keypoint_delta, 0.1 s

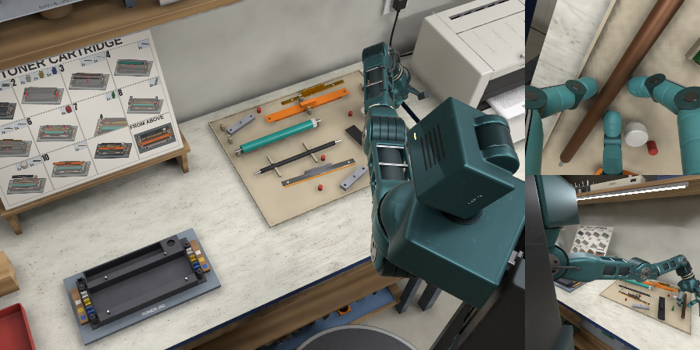R 376 1229 1138, 0 100 -1, -90 0 -44, 34, tips 0 -25 152, 22 13 153, -22 13 152. Base. Camera 1252, 2 80 60, 100 -3 0

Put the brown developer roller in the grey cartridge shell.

R500501499496500499504500503t500500500i500500499m500500500 B500500500
